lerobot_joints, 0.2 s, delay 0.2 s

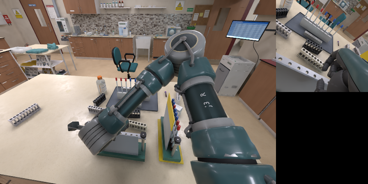R joints 119 26 -125 132 68 -94 146, 445 -108 214, 12 -9 -99, 73 -67 15, 10, tips 17 29 106, 17 66 108, 6 43 74, -10 41 66, -21 39 59. Torso joints 899. Base. Head -29 35. Camera 131 -45 657, 71 -39 -58, -48 -88 0
{"j1.pos": 119.2, "j2.pos": 26.5, "j3.pos": -125.3, "j4.pos": 132.3, "j5.pos": 67.5, "j6.pos": -93.7, "j7.pos": 146.0, "grip.pos": 11, "thumb_x.pos": 17.2, "thumb_y.pos": 29.1, "thumb_z.pos": 106.0, "index_x.pos": 17.3, "index_y.pos": 65.7, "index_z.pos": 107.9, "middle_x.pos": 6.2, "middle_y.pos": 43.5, "middle_z.pos": 74.2, "ring_x.pos": -10.0, "ring_y.pos": 40.7, "ring_z.pos": 65.8, "little_x.pos": -21.2, "little_y.pos": 39.2, "little_z.pos": 59.2, "t1.pos": 898.8, "forward.pos": 0.0, "left.pos": 0.0, "turn_left.pos": 0.0, "pan.pos": -28.6, "tilt.pos": 35.5}

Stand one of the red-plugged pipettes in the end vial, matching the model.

{"j1.pos": 124.4, "j2.pos": 28.2, "j3.pos": -122.6, "j4.pos": 132.4, "j5.pos": 72.8, "j6.pos": -94.2, "j7.pos": 141.6, "grip.pos": 11, "thumb_x.pos": 17.1, "thumb_y.pos": 28.4, "thumb_z.pos": 106.0, "index_x.pos": 17.4, "index_y.pos": 66.0, "index_z.pos": 108.0, "middle_x.pos": 6.1, "middle_y.pos": 43.6, "middle_z.pos": 74.5, "ring_x.pos": -10.0, "ring_y.pos": 40.6, "ring_z.pos": 65.3, "little_x.pos": -20.8, "little_y.pos": 39.3, "little_z.pos": 59.2, "t1.pos": 898.3, "forward.pos": 0.0, "left.pos": 0.0, "turn_left.pos": 0.0, "pan.pos": -28.5, "tilt.pos": 35.4}
